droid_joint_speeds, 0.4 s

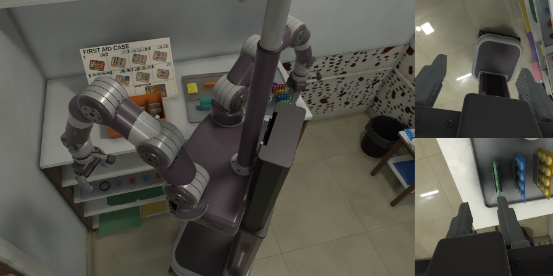R joints 117 46 28 73 0 33 -148, -146 -590 108, 0 1 -100, 51 -86 0, 35. L joints -1 23 20 108 0 29 2, 418 179 212, 0 0 -100, 0 -100 0, 94. Torso joints 816. Base. Camera -130 559 1168, 20 -57 -80, -93 -36 2

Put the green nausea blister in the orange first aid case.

[-0.12, 0.26, -0.01, -0.18, 0.01, -0.06, 0.09, 0.70, 0.01, 0.00, 0.00, 0.00, 0.00, 0.00, -0.01, 0.00, 0.000, 0.000, 0.000, 0.000]
